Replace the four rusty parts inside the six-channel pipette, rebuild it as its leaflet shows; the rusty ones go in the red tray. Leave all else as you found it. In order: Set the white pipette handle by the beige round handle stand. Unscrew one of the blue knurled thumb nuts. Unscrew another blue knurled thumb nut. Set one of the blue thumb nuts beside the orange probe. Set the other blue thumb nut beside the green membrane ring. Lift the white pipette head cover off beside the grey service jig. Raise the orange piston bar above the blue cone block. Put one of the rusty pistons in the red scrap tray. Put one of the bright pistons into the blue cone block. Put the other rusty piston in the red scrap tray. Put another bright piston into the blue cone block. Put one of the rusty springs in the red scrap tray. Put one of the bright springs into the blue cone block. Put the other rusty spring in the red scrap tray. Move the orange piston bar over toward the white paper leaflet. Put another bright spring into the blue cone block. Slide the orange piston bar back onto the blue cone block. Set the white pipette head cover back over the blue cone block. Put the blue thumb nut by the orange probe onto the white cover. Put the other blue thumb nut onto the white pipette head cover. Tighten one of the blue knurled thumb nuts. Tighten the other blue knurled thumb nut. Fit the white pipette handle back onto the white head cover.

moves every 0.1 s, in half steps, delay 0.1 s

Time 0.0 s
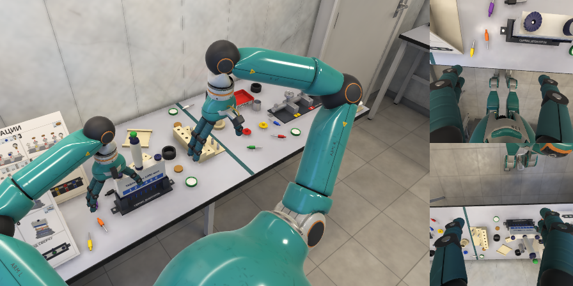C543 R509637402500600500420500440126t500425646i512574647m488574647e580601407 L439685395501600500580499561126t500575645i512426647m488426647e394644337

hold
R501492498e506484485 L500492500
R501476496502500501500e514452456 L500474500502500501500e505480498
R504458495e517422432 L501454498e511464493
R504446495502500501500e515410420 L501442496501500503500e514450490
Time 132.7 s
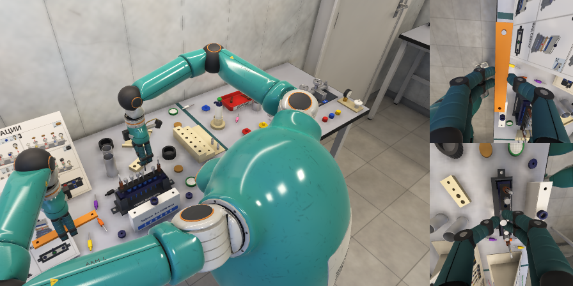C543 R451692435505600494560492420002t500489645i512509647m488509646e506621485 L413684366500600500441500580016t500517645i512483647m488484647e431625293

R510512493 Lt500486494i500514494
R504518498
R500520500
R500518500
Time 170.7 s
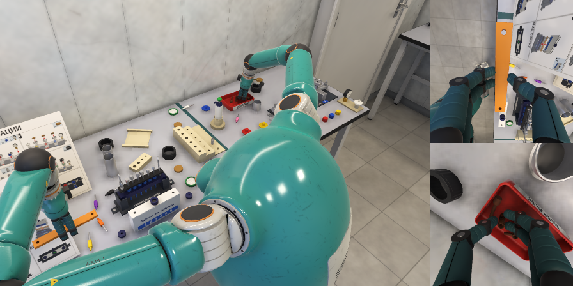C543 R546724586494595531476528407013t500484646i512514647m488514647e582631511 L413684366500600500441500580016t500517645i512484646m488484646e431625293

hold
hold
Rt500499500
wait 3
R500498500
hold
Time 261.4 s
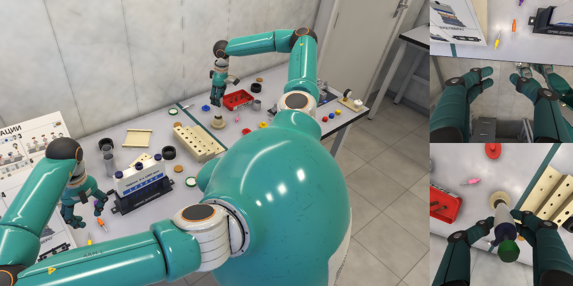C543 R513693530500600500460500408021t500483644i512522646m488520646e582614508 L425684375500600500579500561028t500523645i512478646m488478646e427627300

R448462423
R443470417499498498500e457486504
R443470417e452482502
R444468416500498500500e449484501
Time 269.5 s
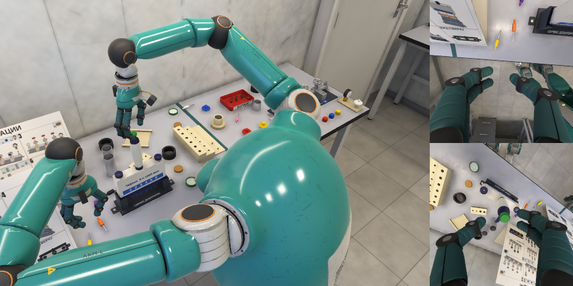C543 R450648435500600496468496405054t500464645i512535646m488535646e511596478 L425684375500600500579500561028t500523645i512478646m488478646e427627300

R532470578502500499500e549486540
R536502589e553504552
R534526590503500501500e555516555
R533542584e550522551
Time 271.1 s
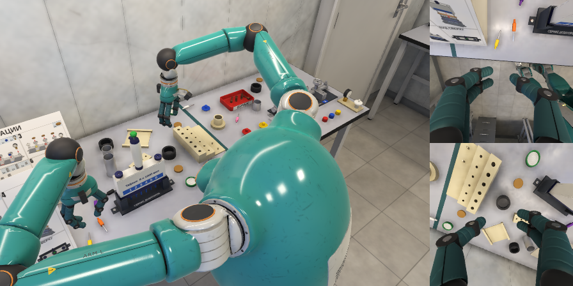C543 R469684483500600500468499405054t500464645i512535646m488535646e540613505 L425684375500600500579500561028t500523645i512478646m488478646e427627300

hold
hold
hold
hold
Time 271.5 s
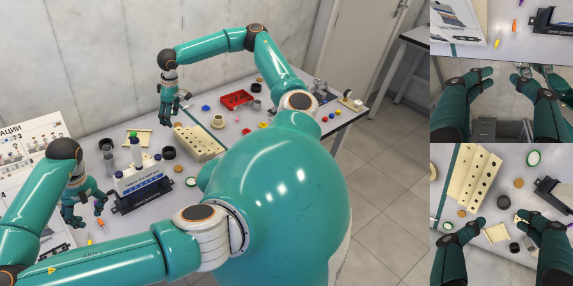C543 R469684483500600500468500405054t500464645i512535646m488535646e540613505 L425684375500600500579500561028t500523645i512478646m488478646e427627300

hold
hold
hold
hold
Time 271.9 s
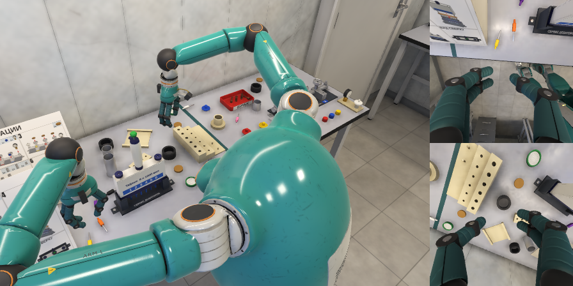C543 R469684483500600500468500405054t500464645i512535646m488535646e540613505 L425684375500600500579500561028t500523645i512478646m488478646e427627300

done
